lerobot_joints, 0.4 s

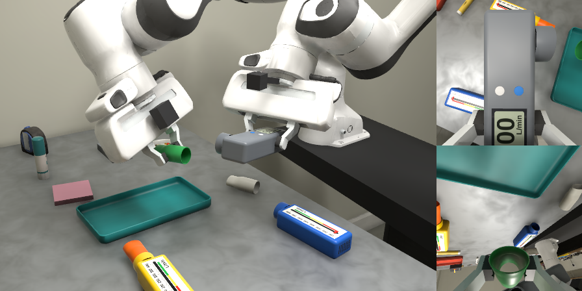R joints 19 50 7 62 20 83 80, 683 2 144, -39 30 -87, -83 -53 19, 30. L joints 17 5 20 132 -56 43 -70, 532 82 172, 51 30 -81, 50 -86 0, 46. Camera 927 723 462, -40 -84 -38, -90 43 0
{"right_j1.pos": 19.2, "right_j2.pos": 49.7, "right_j3.pos": 7.0, "right_j4.pos": 62.4, "right_j5.pos": 20.4, "right_j6.pos": 83.3, "right_j7.pos": 79.6, "right_grip.pos": 38, "left_j1.pos": 17.1, "left_j2.pos": 5.0, "left_j3.pos": 19.9, "left_j4.pos": 132.2, "left_j5.pos": -56.4, "left_j6.pos": 43.0, "left_j7.pos": -70.4, "left_grip.pos": 57}

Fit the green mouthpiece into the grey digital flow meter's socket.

{"right_j1.pos": 16.5, "right_j2.pos": 49.0, "right_j3.pos": 7.4, "right_j4.pos": 59.5, "right_j5.pos": 23.3, "right_j6.pos": 98.9, "right_j7.pos": 87.8, "right_grip.pos": 26, "left_j1.pos": 21.0, "left_j2.pos": 11.4, "left_j3.pos": 22.6, "left_j4.pos": 123.7, "left_j5.pos": -55.5, "left_j6.pos": 49.4, "left_j7.pos": -68.0, "left_grip.pos": 45}
